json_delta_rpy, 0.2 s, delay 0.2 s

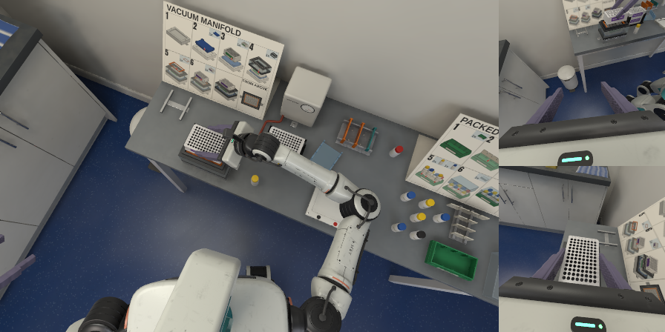R 550 43 154, 31 70 -65, 91 -41 0, 81. L 220 531 244, 62 -36 -70, -50 -86 0, 95. Base. Camera 187 -85 1136, 27 -1 -96, -2 -100 0

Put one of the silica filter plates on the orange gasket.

{"right": {"position": {"x": -0.3, "y": 0.3, "z": -8.0}, "grip": 0.56}}
